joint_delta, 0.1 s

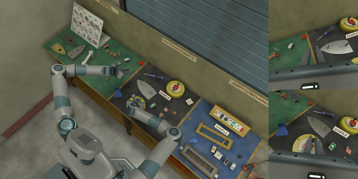R joints 76 0 -104 97 -151 66 82, 607 222 85, 58 37 -72, 54 -84 0, 13. L joints 82 68 -102 103 -134 36 52, 718 442 133, 70 -9 -71, -12 -99 0, 24. Torso joints 771. Camera 105 -362 1657, 30 38 -88, 71 -70 -6

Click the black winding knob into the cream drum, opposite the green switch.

R493501497495493496500487 L496502502500493494505500
